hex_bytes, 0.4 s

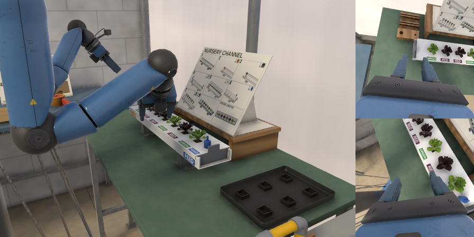R -74 273 838, -16 77 62, 97 0 24, 75. L -279 197 1265, 59 77 25, 40 -1 -92, 38. Base. Camera 1321, -1 33 95, 100 2 0

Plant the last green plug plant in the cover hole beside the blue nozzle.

done
